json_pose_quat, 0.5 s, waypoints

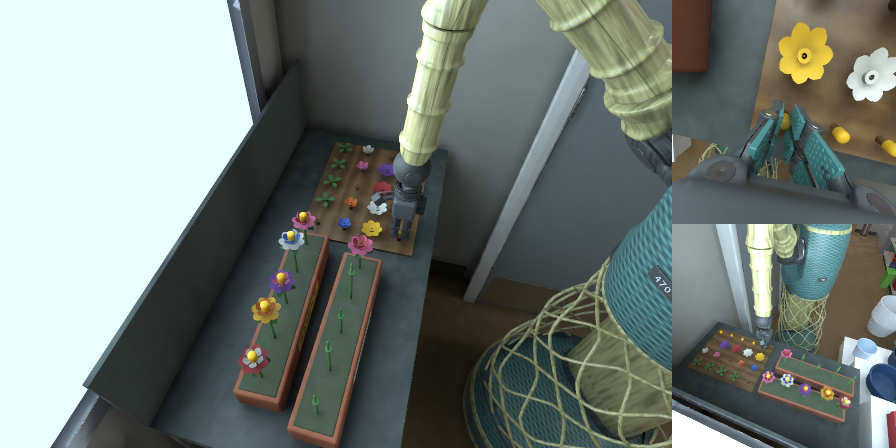R 502 -401 52, 1 0 -100, -48 -88 -1, 12. Base. Camera 808 222 912, -13 -62 -78, -97 22 -2
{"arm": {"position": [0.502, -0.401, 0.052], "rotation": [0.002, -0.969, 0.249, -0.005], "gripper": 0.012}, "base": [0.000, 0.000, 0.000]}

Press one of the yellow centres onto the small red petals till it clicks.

{"arm": {"position": [0.585, -0.346, 0.192], "gripper": 0.000}}
